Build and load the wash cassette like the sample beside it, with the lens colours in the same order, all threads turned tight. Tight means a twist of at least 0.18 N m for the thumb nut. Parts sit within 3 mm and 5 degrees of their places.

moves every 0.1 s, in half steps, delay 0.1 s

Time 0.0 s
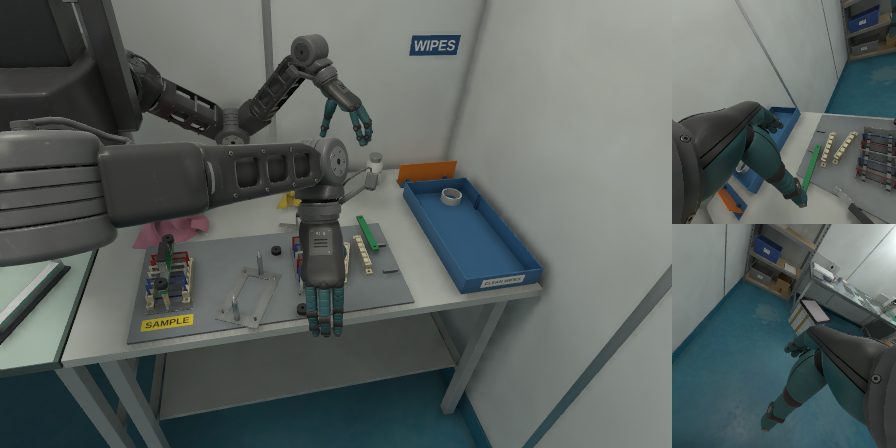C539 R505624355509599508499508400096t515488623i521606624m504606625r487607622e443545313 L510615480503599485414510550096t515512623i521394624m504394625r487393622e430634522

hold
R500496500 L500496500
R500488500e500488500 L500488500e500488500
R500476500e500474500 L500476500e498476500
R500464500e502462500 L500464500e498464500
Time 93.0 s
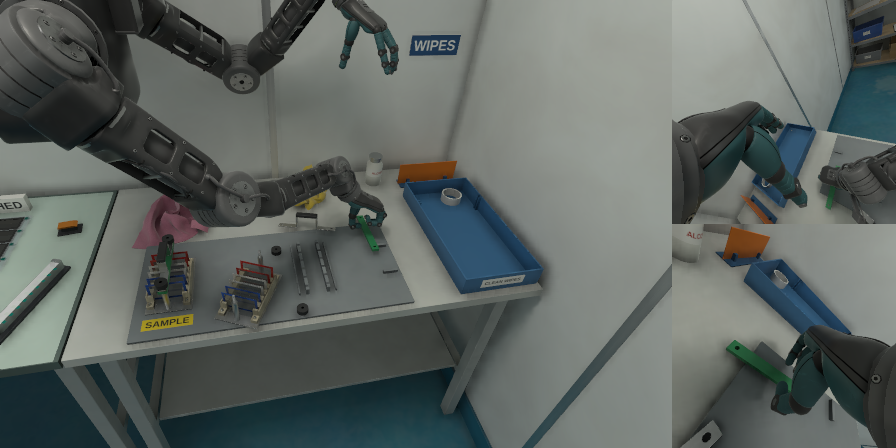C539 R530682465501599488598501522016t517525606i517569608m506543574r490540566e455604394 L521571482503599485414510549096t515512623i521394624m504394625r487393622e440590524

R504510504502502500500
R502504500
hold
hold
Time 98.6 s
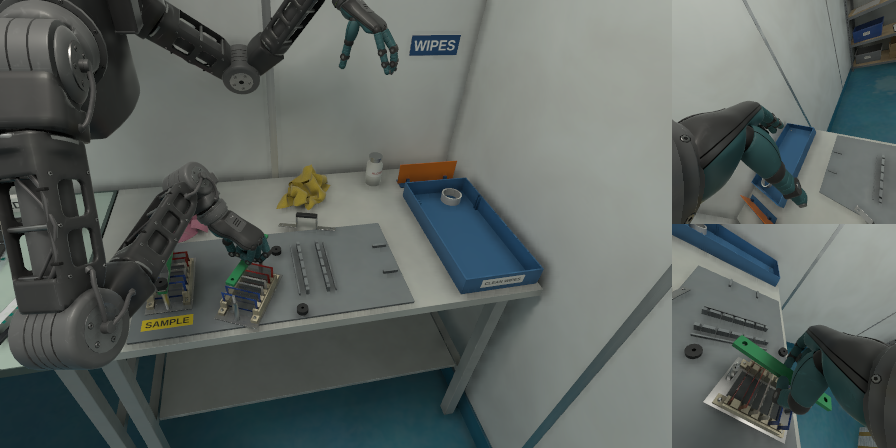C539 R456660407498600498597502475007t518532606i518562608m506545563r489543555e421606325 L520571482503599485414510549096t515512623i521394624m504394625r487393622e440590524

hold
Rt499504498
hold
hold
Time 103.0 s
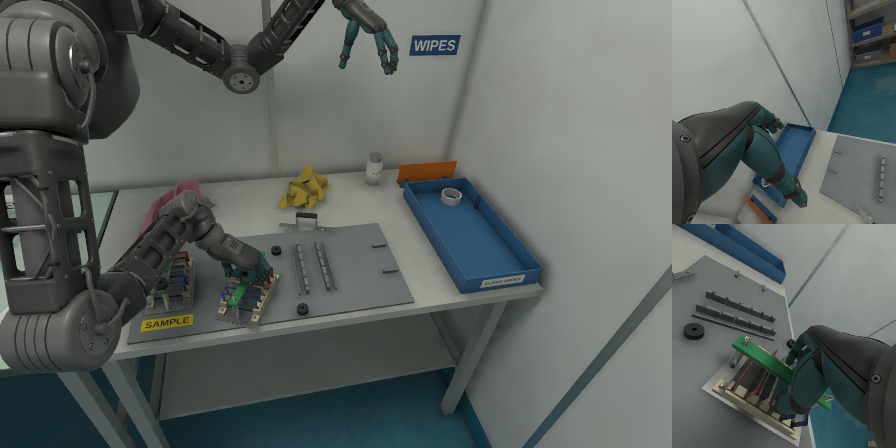C539 R456673406503600498598497480018t517524606i517570607m506543572r490541564e420605324 L521571482503599485414510549096t515512623i521394624m504394625r487393622e440590524

R500472500
R498482500
hold
hold
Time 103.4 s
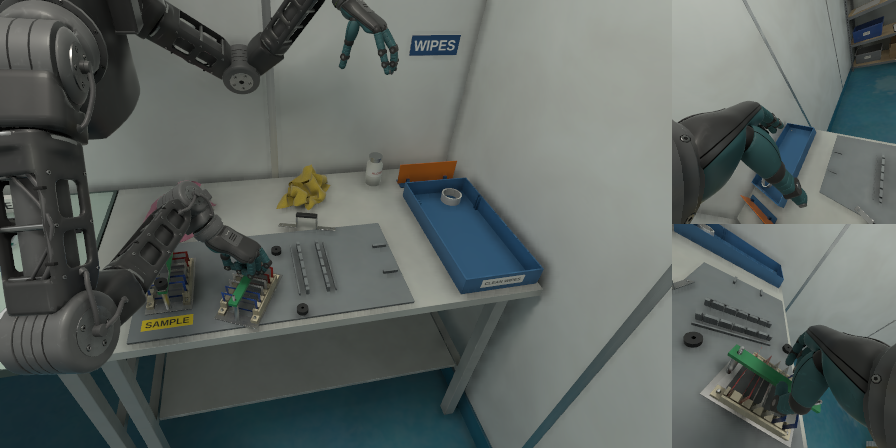C539 R456668406503600498598497480017t517524606i517569607m506543574r490541565e420605323 L521571482503599485414510549096t515512623i521394624m504394625r487393622e440590524

hold
Rt500500501i499501502
Rt501495509i498508511
Rt502482517i497522517
Rt500471516i499529513
Rt500472508i501522505
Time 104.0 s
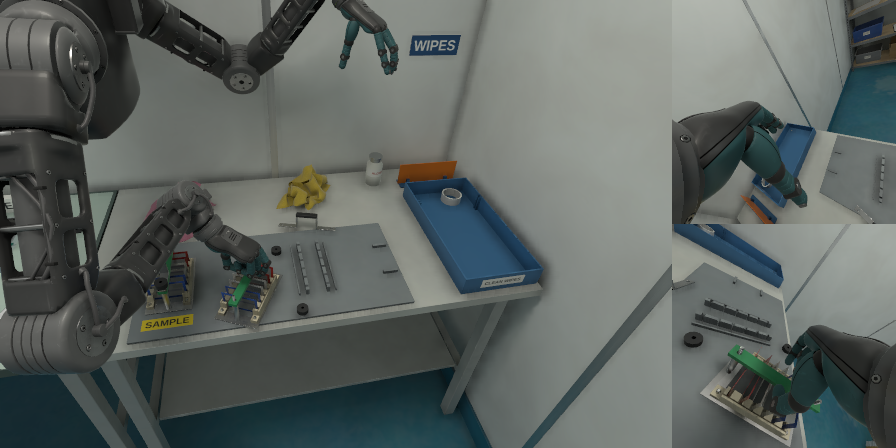C539 R456668406503600498598497480029t518518616i515580620m506543574r490541565e420605323 L521571482503599485414510549096t515512623i521394624m504394625r487393622e440590524

Rt498482500
Rt497492498i500506499
Ri500504499
hold
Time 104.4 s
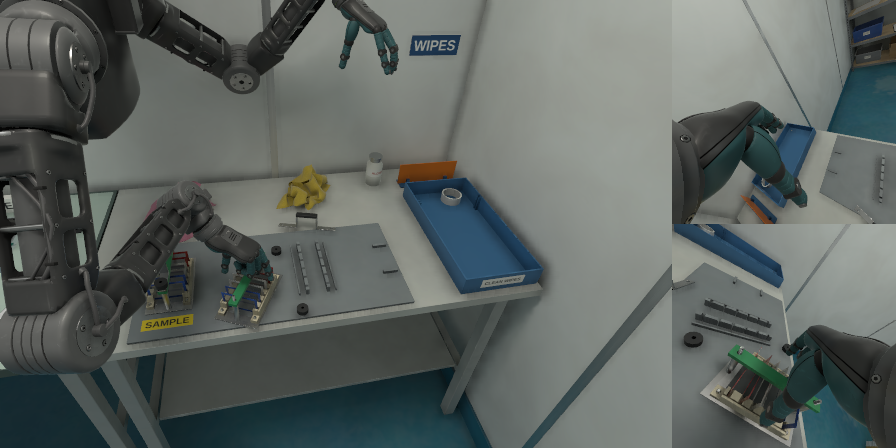C539 R456668406503600498598497480068t517490623i515603625m506543574r490541565e420605323 L521571482503599485414510549096t515512623i521394624m504394625r487393622e440590524

Rt500499500
hold
hold
R506494512502500500500t500511502i500489502
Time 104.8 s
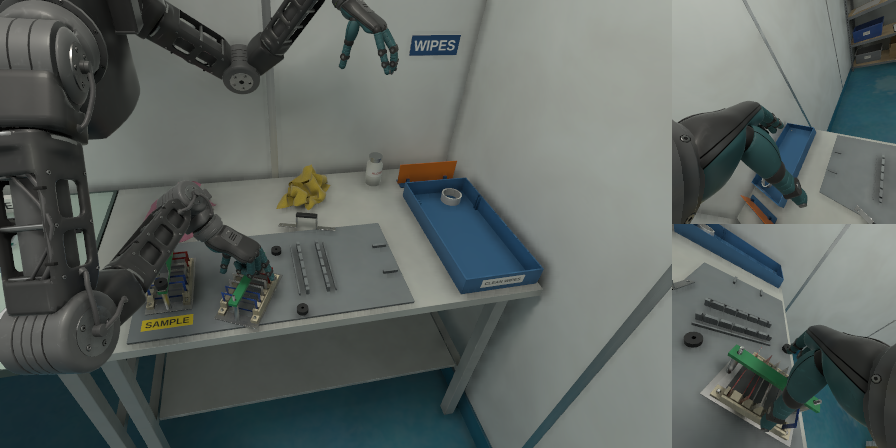C539 R456668406503600498598497480072t515488623i515606624m506543574r490541565e420605323 L521571482503599485414510549096t515512623i521394624m504394625r487393622e440590524

R514486528504498498500
R521486546508498498500t500507501
R527490562510498498500t500503500i500496500e519524542
R533492578512498498500t500502500e523530556
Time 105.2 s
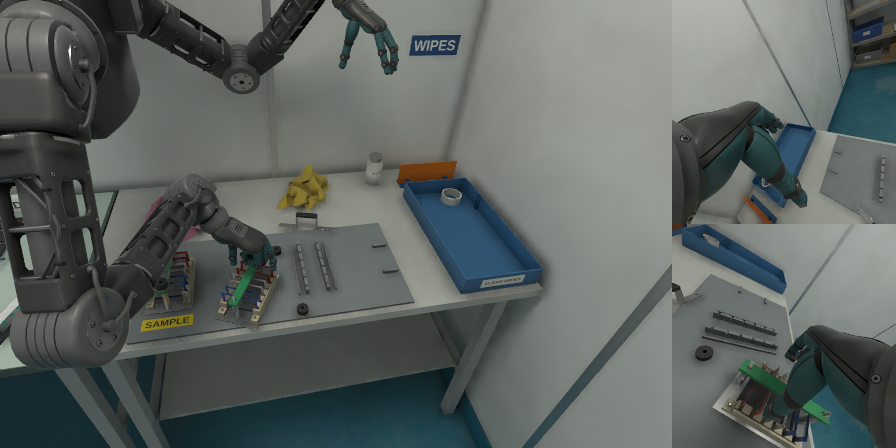C539 R459666413504600502598496481056t515498625i515595626m506543574r490541565e421607326 L521571482503599485414510549096t515512623i521394624m504394625r487393622e440590524

R541492589514498498500t500503500e521532566
R541494593514498498500t500501500i500499500e521530570
R541496591514498496500t500505500i500494500m500500499r500500499e521524570
R541500593516496496500t499500500i500499500m500501500r500499501e521520570
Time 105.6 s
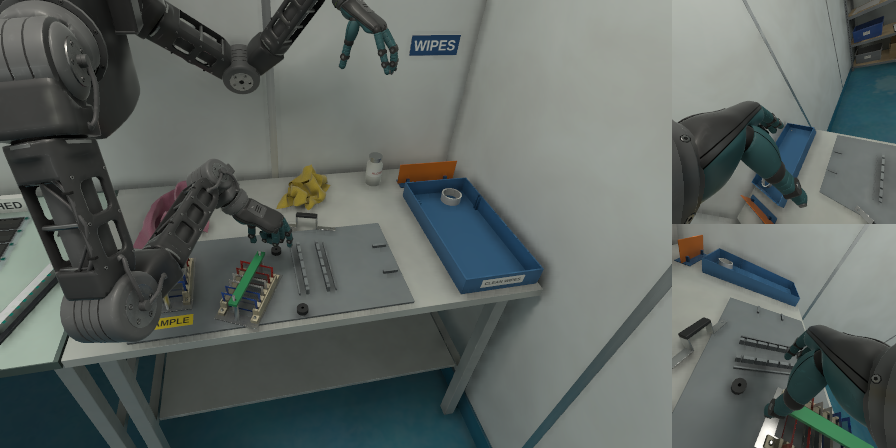C539 R468665433506599512598496482052t515500625i515592626m506543574r490541565e426614340 L521571482503599485414510549096t515512623i521394624m504394625r487393622e440590524

R539502593516496498500t500506500i500494500m500500499r500500499e521516570
R539502591514498498500t500499500i500504500m500500501r500500501e521512572
R539504591514498496500e521508572
R539508589516498498500e519504570
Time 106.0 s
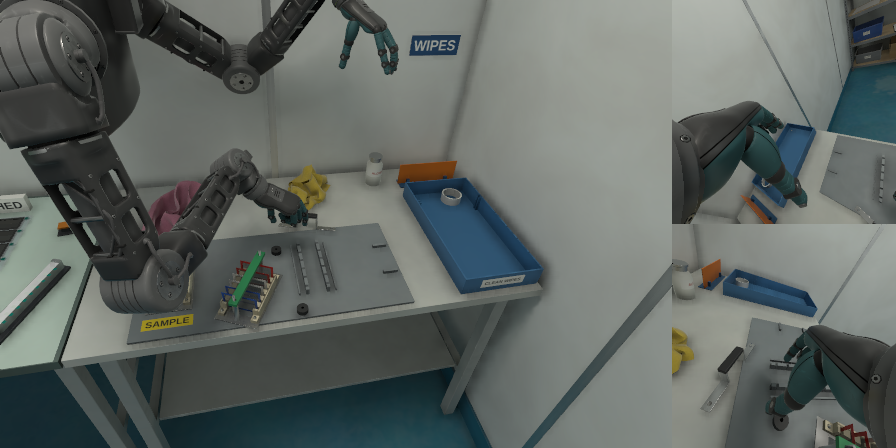C539 R477665453508597522598496483048t515503625i515590626m506543574r490541565e431617356 L521571482503599485414510549096t515512623i521394624m504394625r487393622e440590524

R537510583514498498500e517502566
R531512572512498498500e515500556
R523514556510498498500
R514518534
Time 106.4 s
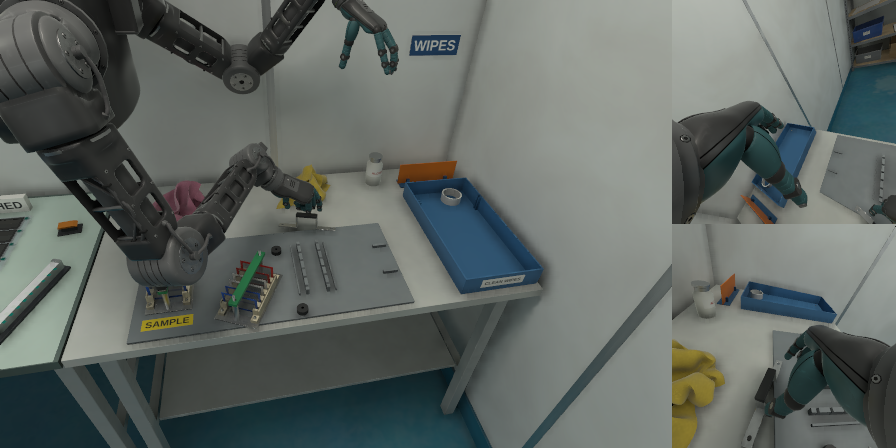C539 R485668471509594532599496484051t515502625i515593626m506543574r490541566e435618370 L521571482503599485414510549096t515512623i521394624m504394625r487393622e440590524

R508518516502498500500
hold
R500504500
hold
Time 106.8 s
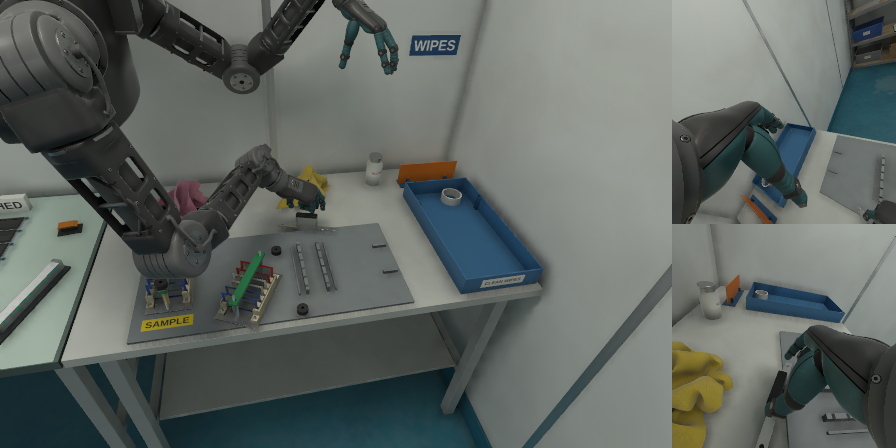C539 R487671474509594533599496485051t515502625i515593626m506543574r490541566e435618375 L521571482503599485414510549096t515512623i521394624m504394625r487393622e440590524

hold
R498508500
R498518500
R500526500
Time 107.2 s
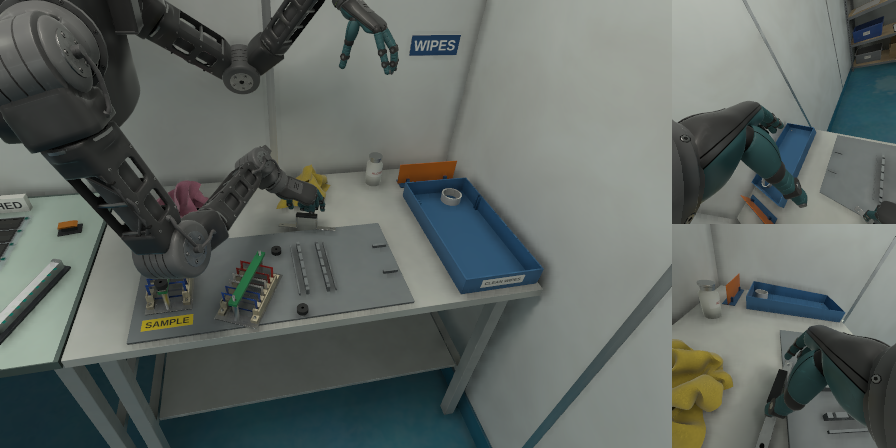C539 R486672474509594533599496485051t515502625i515593626m506543574r490541566e435618375 L521571482503599485414510549096t515512623i521394624m504394625r487393622e440590524

R500530500
R500530500
R500526500
R500518500
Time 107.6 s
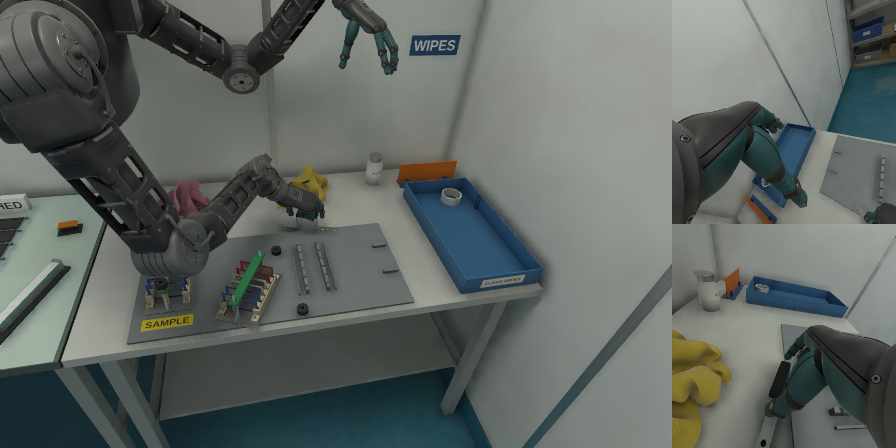C539 R486679474509594533599496485051t515502625i515593626m506543574r490541566e434618376 L521571482503599485414510549096t515512623i521394624m504394625r487393622e440590524

R500512500
hold
R500502500
hold
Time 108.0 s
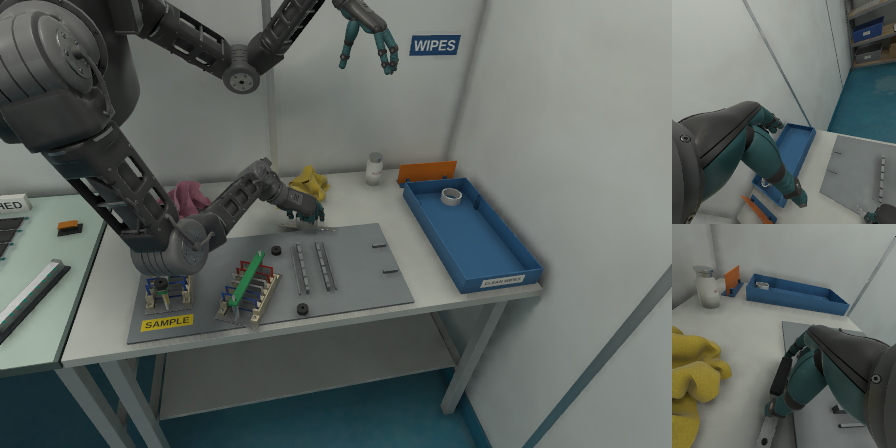C539 R486681474509594533599496485051t515502625i515593626m506543574r490541566e434618376 L521571482503599485414510549096t515512623i521394624m504394625r487393622e440590524

hold
Rt500502500i500497500
hold
Ri500497500
Rt500502500i500497500
Ri500497500
Rt500502500i500497500
Rt500502500i500497500
Ri500497500
Rt500502500i500497500
Ri500497500
Rt500502500i500496500
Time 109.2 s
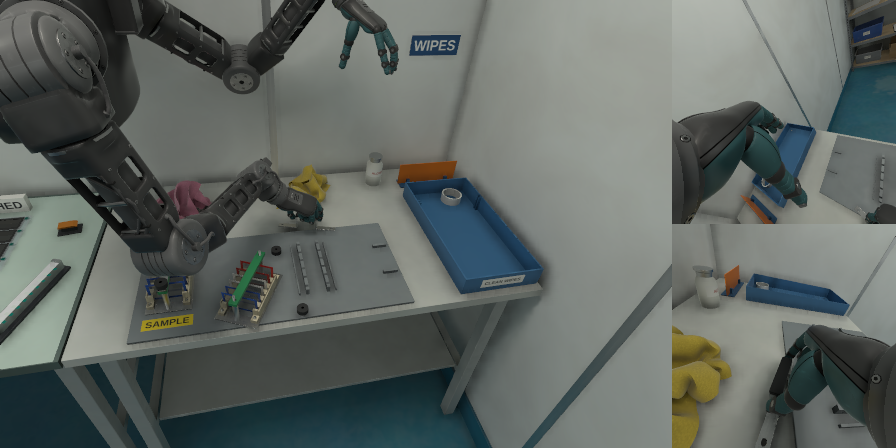C539 R486681474509594533599496485043t515506625i516584626m506543574r490541566e434618376 L521571482503599485414510549096t515512623i521394624m504394625r487393622e440590524

Rt500502500
Ri500501500
Ri500497500
Rt500509500i500490499m500500497r500500497
Rt501515499i501482498
R500494500t501516499m500500497r500500497
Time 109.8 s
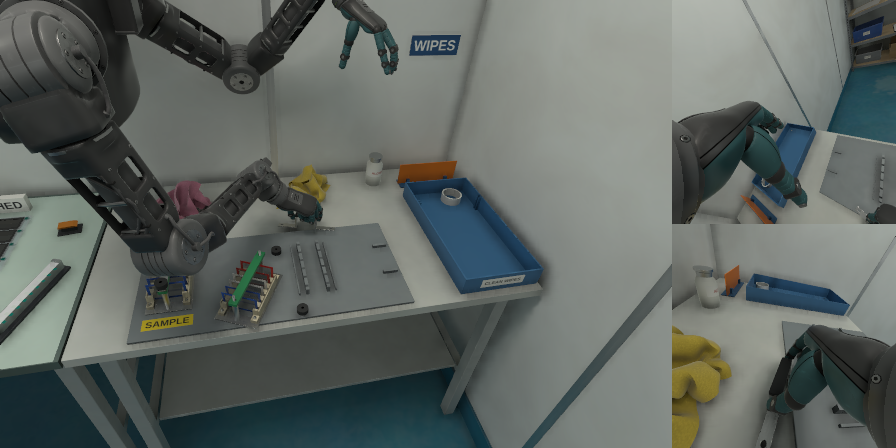C539 R486681474509594533599496485039t515508625i515581626m506544574r490541565e434618376 L521571482503599485414510549096t515512623i521394624m504394625r487393622e440590524

R500482500t501518498i502482497m500500497r500500497e508498496
R498464496500498500500m500500497e510496484
R496448488500494500500m500500497r500500497e510498472
R492440474502486500500m500500497r500501497e511496448
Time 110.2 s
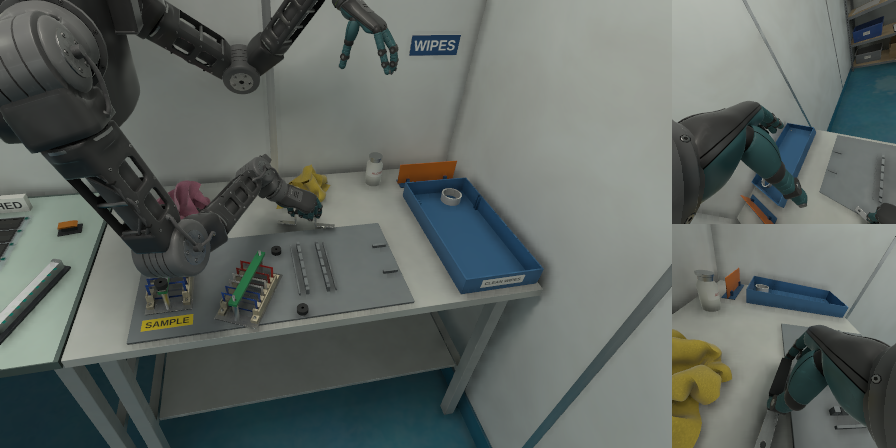C539 R486677474509594534599496486038t515508625i516580625m506544569r490541561e435618375 L521571482503599485414510549096t515512623i521394624m504394625r487393622e440590524

R483438458504474500500
R479444444504468500500m500500497r500501497
R477456440502466502500
R477464442504464502500m500500497r500501498
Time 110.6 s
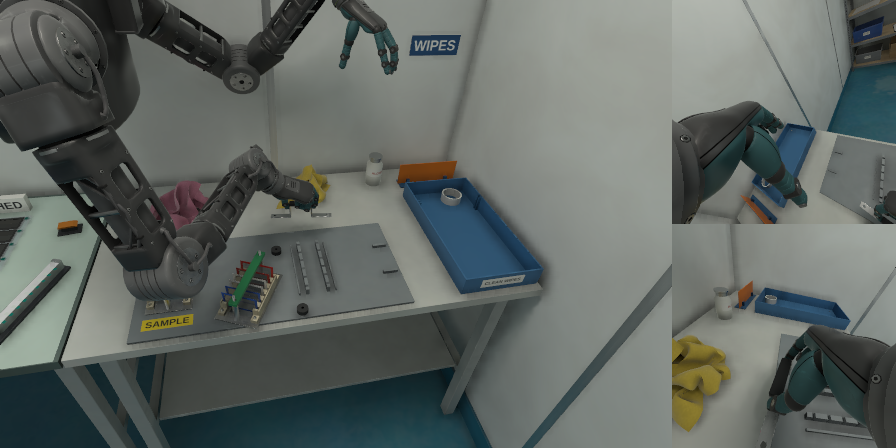C539 R483664466503593536600496502038t515508624i516580625m506544566r490542558e437616359 L521571482503599485414510549096t515512623i521394624m504394625r487393622e440590524

R477470444504464502500
R477476442504464502500e527452410
R477480442504464502500m500501499
R479484442504464502500
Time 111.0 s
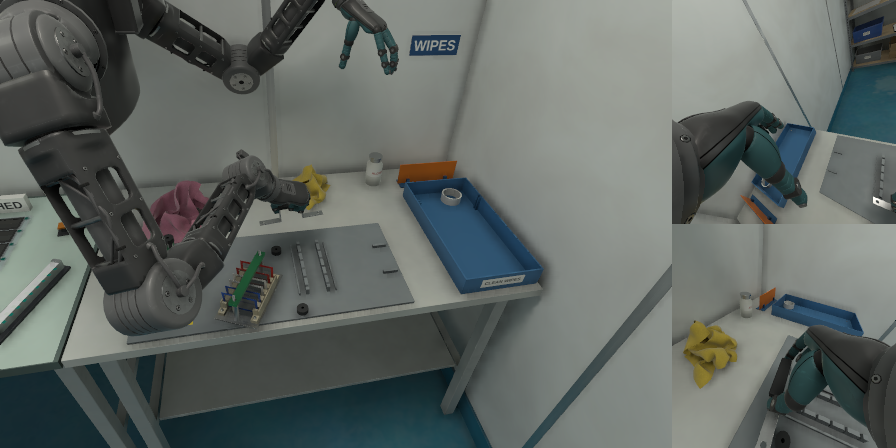C539 R477657454491592538596498529038t515508624i516579625m506544563r490543556e442608339 L520572482503599485414510549096t515512623i521394624m504394625r487393622e440590524

R477488444504464504500
R477490444502464504500
R477490444502462504500
R477492444502462504500
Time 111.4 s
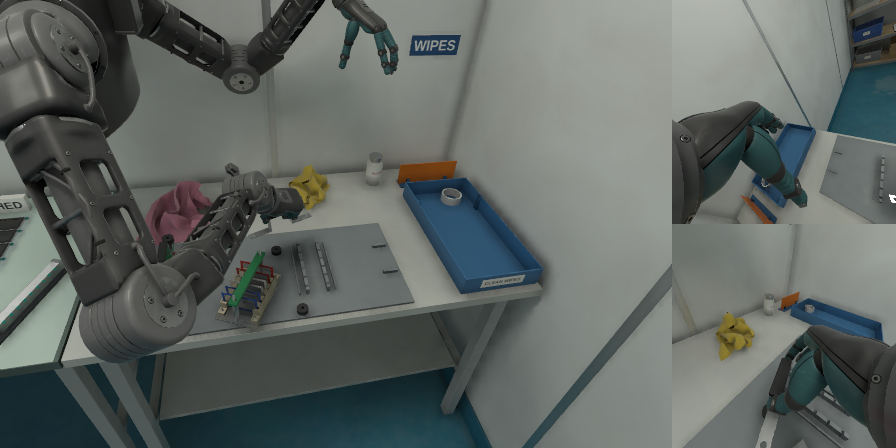C539 R472654441479591537585498553039t515508624i516579625m506545563r490543556e446594322 L520571482503599485414510549096t515512623i521394624m504394625r487393622e440590524

R477496442502464504500
R477498444502464504500
R477498444502464504500
R479500444500464504500
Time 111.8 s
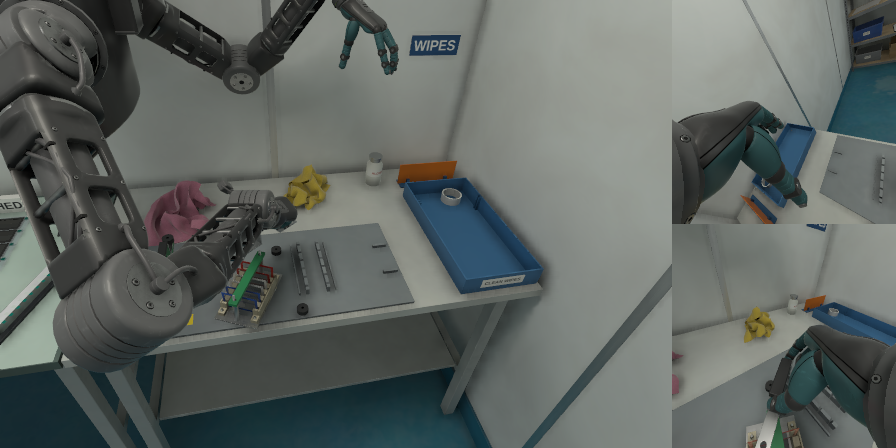C539 R466652429467589531567499574039t515508624i516579625m506545563r490543556e451579312 L520571482503599485414510549096t515512623i521394624m504394625r487393622e440590524

R479502444500466506500
R479504446500466506500
R479506448498466504500
R479508454500468504500
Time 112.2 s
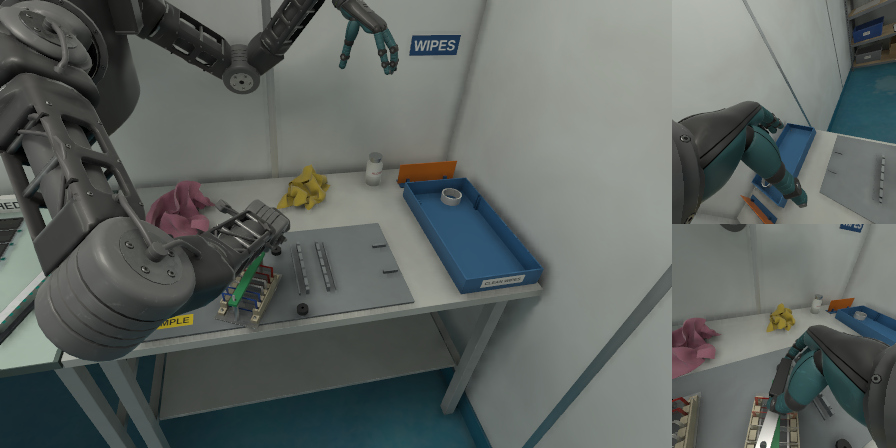C539 R461652416457587522546500589039t515508624i516579625m506545563r490543556e454566308 L521571482503599485414510549096t515512623i521394624m504394625r487393622e440590524

R481508462500472504500
R486510472500480502500
R492516484500488502500t502519499
R496516492500494502500
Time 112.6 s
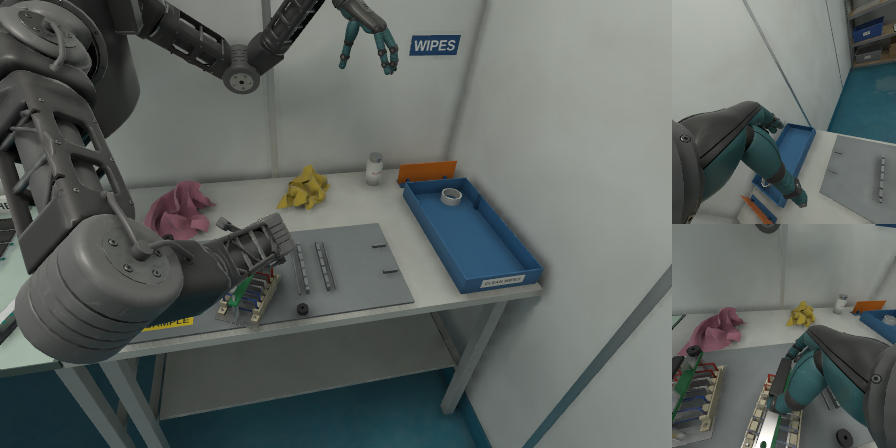C539 R457653407451586513528501596039t515508624i516579625m506545563r490543556e452565306 L521571482503599485414510549096t515512623i521394624m504394625r487393622e440590524

hold
hold
R502500500
hold
hold
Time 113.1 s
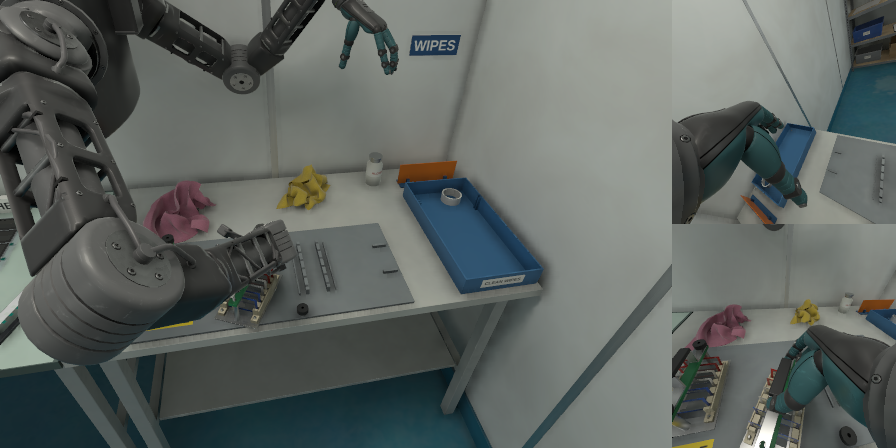C539 R456655406450586512525501597039t515508625i516580625m506545563r490543556e452566307 L521571482503599485414510549096t515512623i521394624m504394625r487393622e440590524

hold
R500500500500500498500
R502502502498498498500
R504504502498498498500
R504508502498500498500
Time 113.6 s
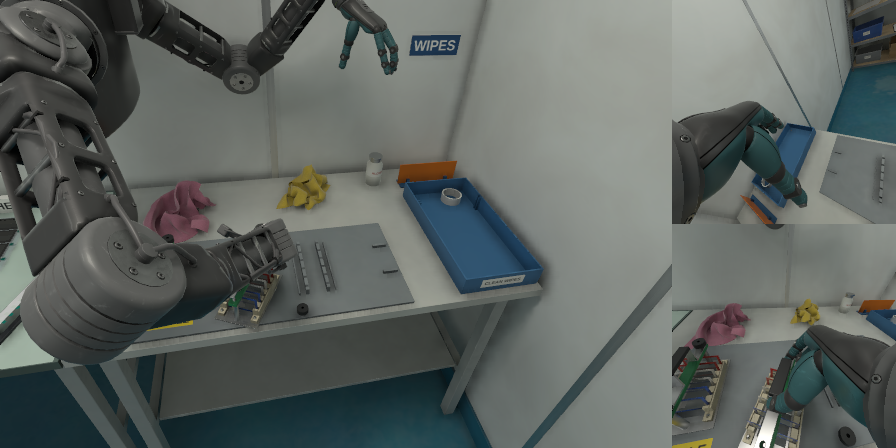C539 R457656407451586511524501597039t515508625i516580625m506545563r490543556e453566307 L520571482503599485414510549096t515512623i521394624m504394625r487393622e440590524

R500510500
R498512500
R500512500
R500510500
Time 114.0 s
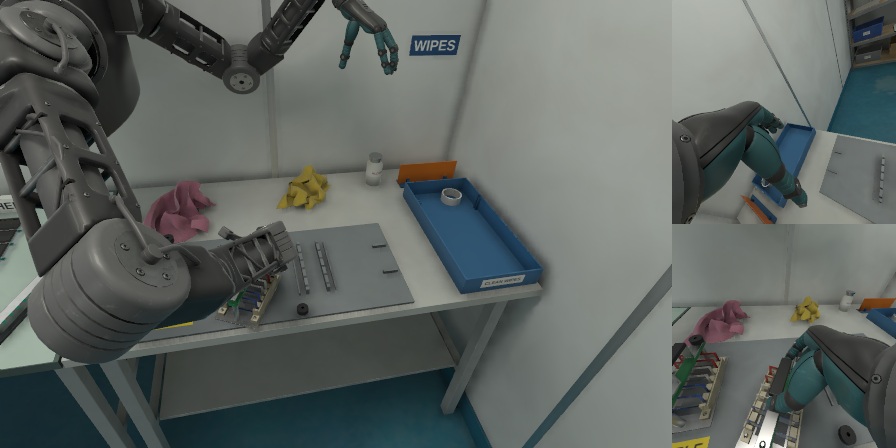C539 R457658407451587511524502597039t515508625i516580625m506545563r490543556e453567308 L521571482503599485414510549096t515512623i521394624m504394625r487393622e440590524

R500508500
R500508500
R500508500
R500506500
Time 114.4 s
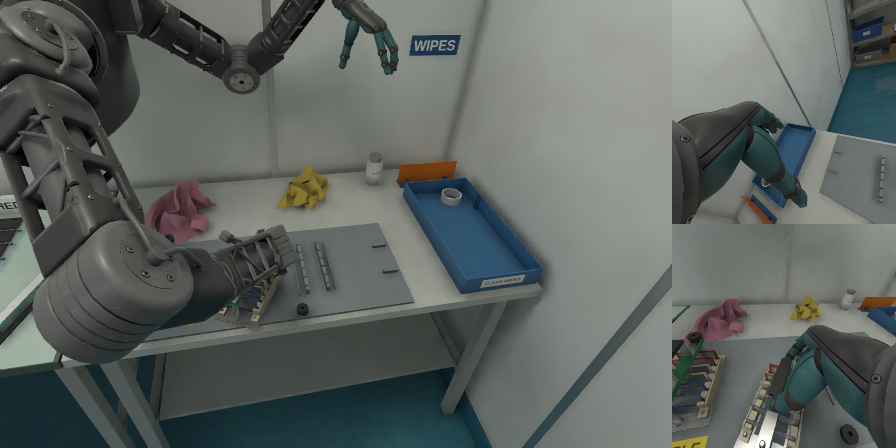C539 R457660407451587510524502597039t515508625i516580625m506545563r490543556e454568308 L521571482503599485414510549096t515512623i521394624m504394625r487393622e440590524

R500504500
R500504500
hold
hold
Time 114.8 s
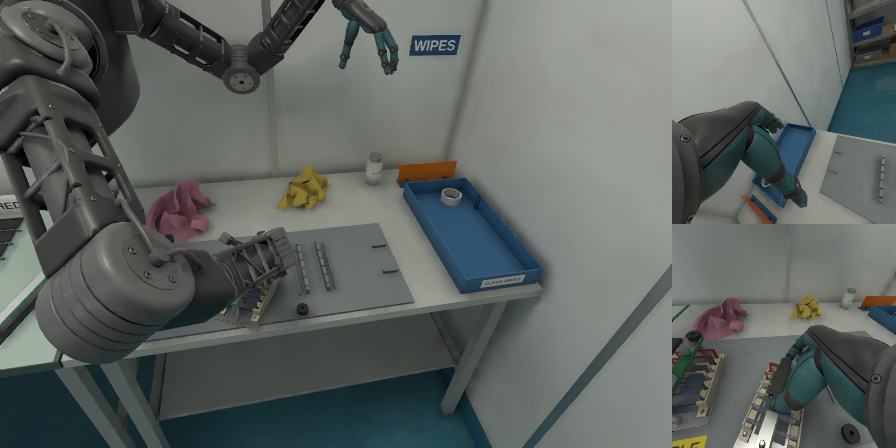C539 R457661407451587510524502597039t516508625i516580625m506545563r490543556e454569309 L521571482503599485414510549096t515512623i521394624m504394625r487393622e440590524

R500502500t501515499i501487498
Rt500506500i500495500
Rt500499500i500501500
Rt500497500i500503500
Rt500495500i500504500
Rt499493500i500510500m500499505r500499504
Rt499496500m500499506r500498506
Rt499500500i499505500m500500506r500498507
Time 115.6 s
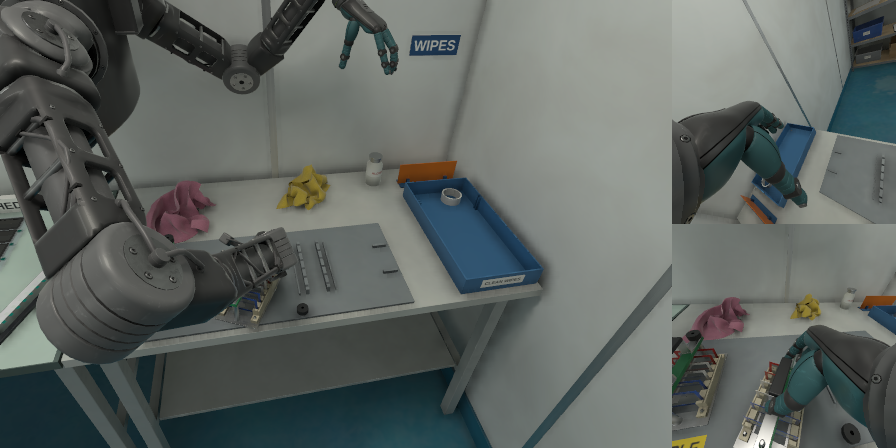C539 R457661406451587510524502597047t516503625i516586626m506544564r490542557e454569309 L521571482503599485414510549096t515512623i521394624m504394625r487393622e440590524

R500498500m500500506r500499505
R500484500m500500505r500500504
R500466500m500500504
R500456500
